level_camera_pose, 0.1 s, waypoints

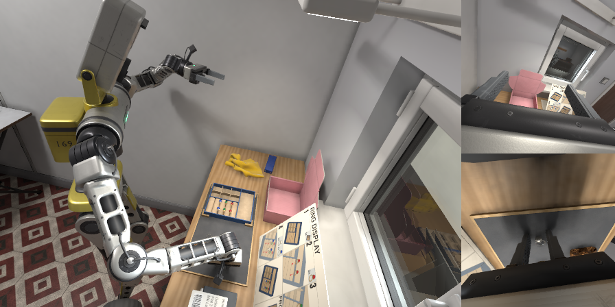R 78 881 487, 0 98 22, -100 0 2, 30. L -10 372 989, 94 7 -34, -33 -14 -94, 110. Base. Camera 903, 7 60 80, 99 -12 0
R520720372500598522400500502030 L498593497594507466467486406110 B500500500

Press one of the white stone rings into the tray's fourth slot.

R520721372501597522400500503030
